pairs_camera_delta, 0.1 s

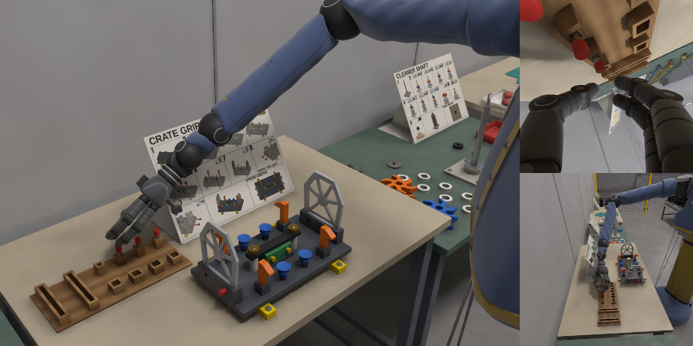R -351 150 1374, -65 74 -16, 33 9 -94, 20, tips 0 -22 177, 15 21 178, -15 20 178. Base. Camera 919, 1 -86 -50

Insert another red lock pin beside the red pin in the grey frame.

position x=+0 y=+7 z=+4 rotation rx=+0.1 ry=+0.0 rz=-0.1 grip=-1 thumb thumb_x=+0 thumb_y=+0 thumb_z=+0 middle middle_x=+0 middle_y=+0 middle_z=+0 | base forward=+0 left=+0 turn_left=+0.0
